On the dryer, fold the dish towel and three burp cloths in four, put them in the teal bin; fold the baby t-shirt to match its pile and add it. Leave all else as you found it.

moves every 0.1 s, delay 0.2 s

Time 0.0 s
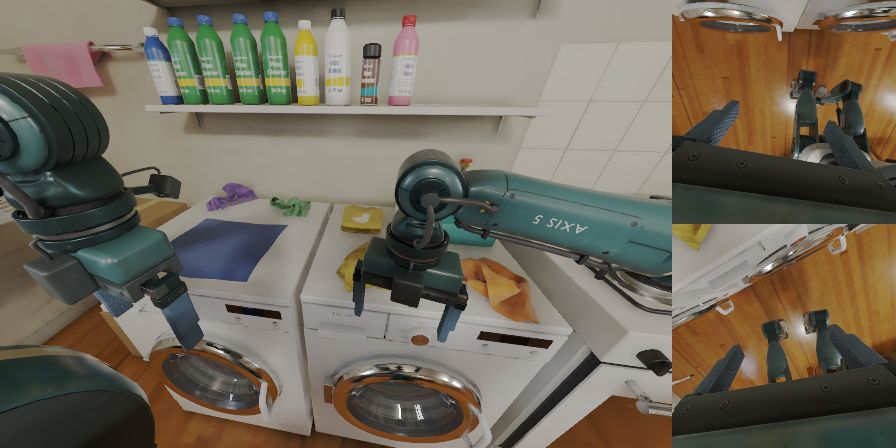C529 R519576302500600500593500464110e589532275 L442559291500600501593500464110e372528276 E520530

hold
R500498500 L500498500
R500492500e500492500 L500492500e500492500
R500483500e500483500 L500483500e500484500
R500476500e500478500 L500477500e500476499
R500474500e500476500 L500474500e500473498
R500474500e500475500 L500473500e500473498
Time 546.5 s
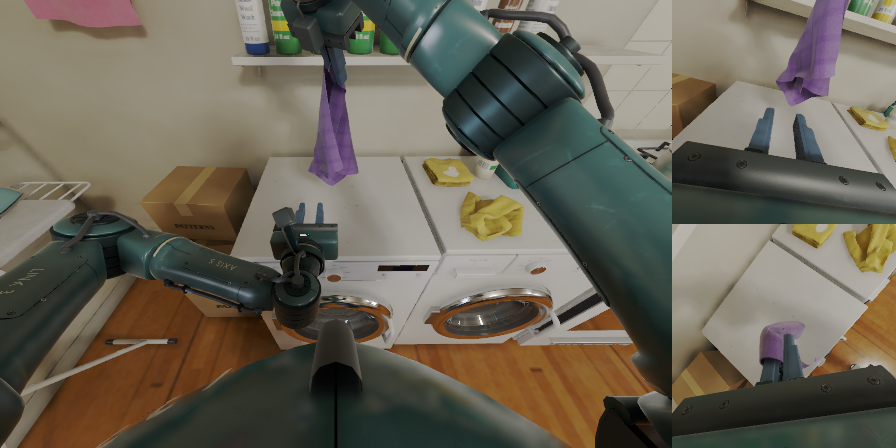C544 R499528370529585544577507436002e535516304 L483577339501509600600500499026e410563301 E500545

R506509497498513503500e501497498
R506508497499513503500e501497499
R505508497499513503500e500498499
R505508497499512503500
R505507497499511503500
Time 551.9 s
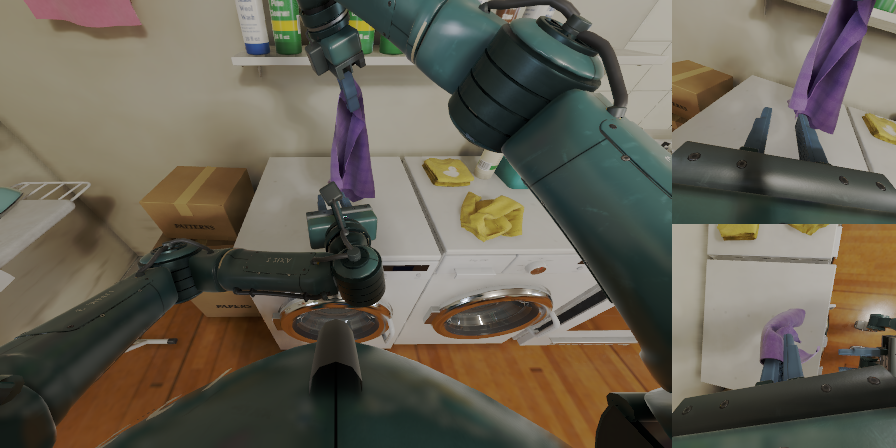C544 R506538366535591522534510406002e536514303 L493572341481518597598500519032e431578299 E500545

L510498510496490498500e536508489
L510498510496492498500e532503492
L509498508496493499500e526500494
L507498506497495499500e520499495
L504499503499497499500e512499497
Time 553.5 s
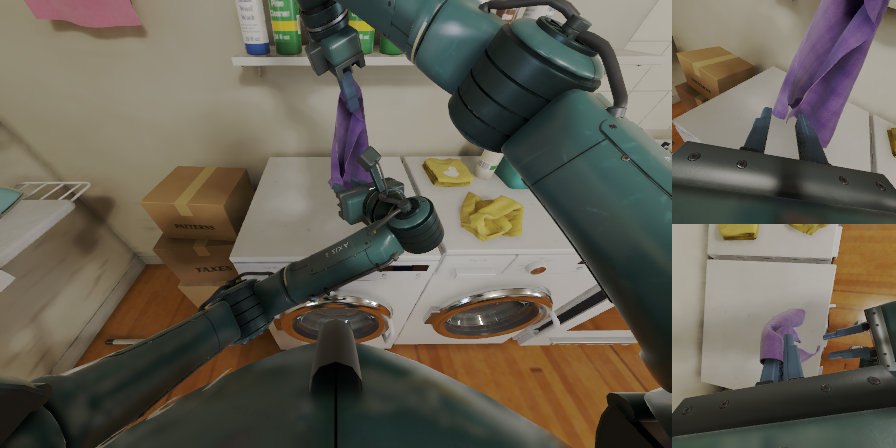C544 R506538366535591522534510406002e536514303 L500570349460531586591500542032e458590288 E500545

L493505514
L494504511
L497503507
hold
hold
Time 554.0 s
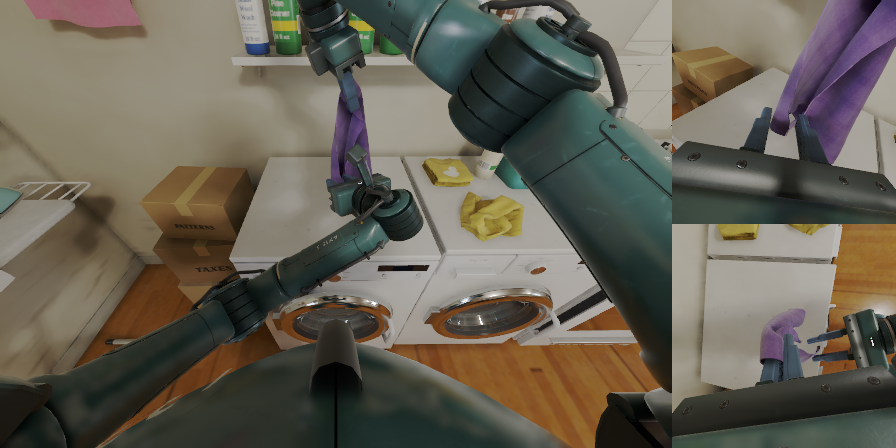C544 R506538366535591522534510406002e536514303 L497573356460531586591500542032e455590288 E500545

hold
L500499500500500500491
L500499500500500500482
hold
L500500499500500500482
hold
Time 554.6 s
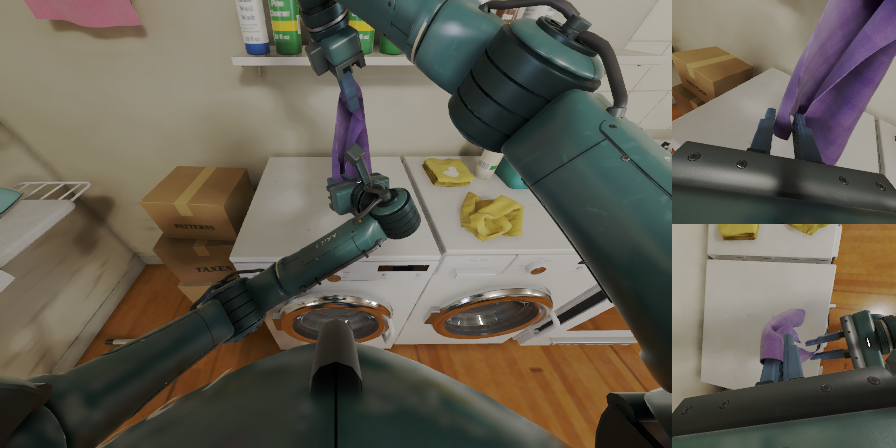C544 R506538366535591522534510406002e536514303 L496573358460531586591500542018e454590289 E500545

hold
hold
hold
hold
hold
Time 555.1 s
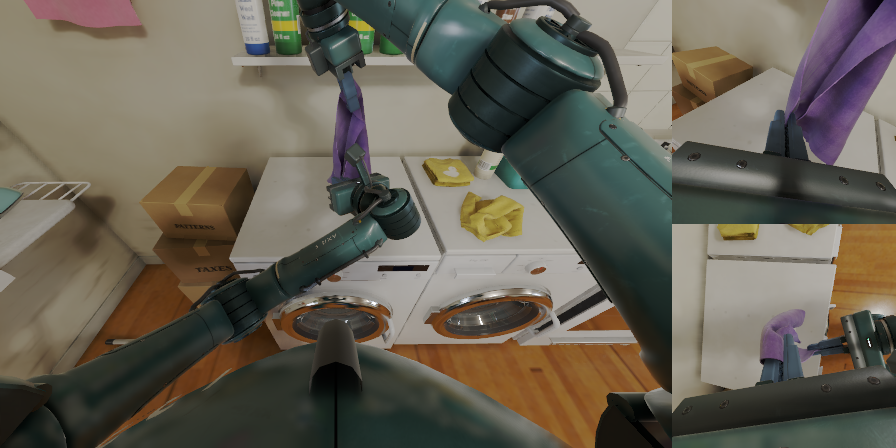C544 R506538366535591522534510406002e536514303 L496573357460531586591500542002e454590289 E500545

hold
R501500499500498500500 L499499500499502500500
R502501498500496499500 L498499499498503501500
R502502498500494499500 L498499498497504502500
R502502498500493500500e515499502 L498498498497504502500
R502501498500491500500 L497498499497505503500
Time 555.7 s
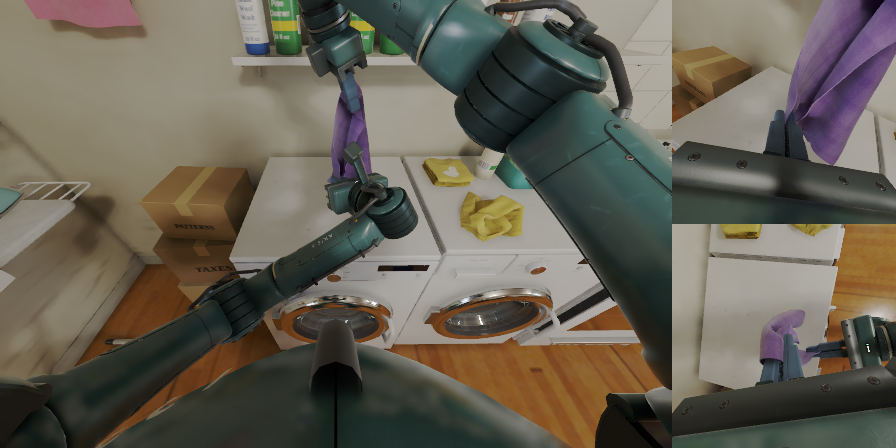C544 R506538366535591524538510408002e538515304 L496573357462532587592502539002e453590289 E500545

R503501497499491500500e517494500 L497498498497506503500
R502502497499490500500e518492499 L496498498497506503500
R503502497499489500500e518491499 L496498498496506503500
R503502496499488500500e519493498 L496497497496507503500
R503502496500488500500e520492497 L496497497496507504500
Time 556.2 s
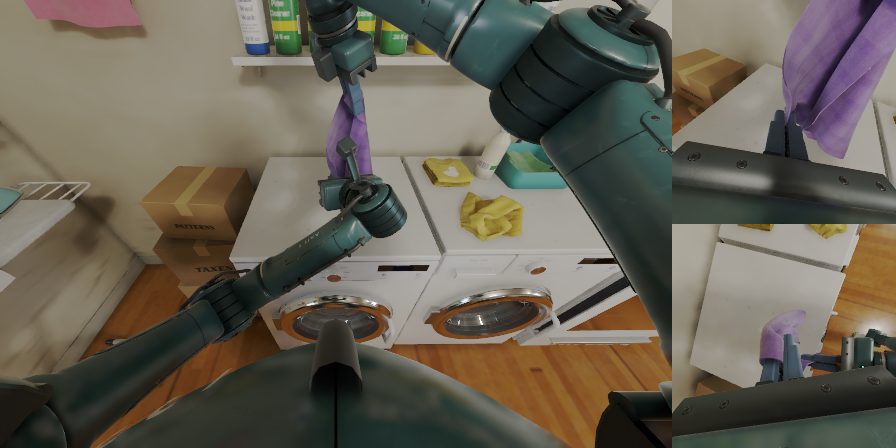C544 R507540365531591529553509415002e546513304 L494572356469535588595508530002e450591289 E500545

R503503496500487499500e519492497 L495497497495507504500
R504503496499486499500e518496498 L495497497495507504500
R504503496499486500500e518500499 L495497497495508504500
R503503496499485500500 L495497497495509505500
R503502495499485500500 L494497497494509505500
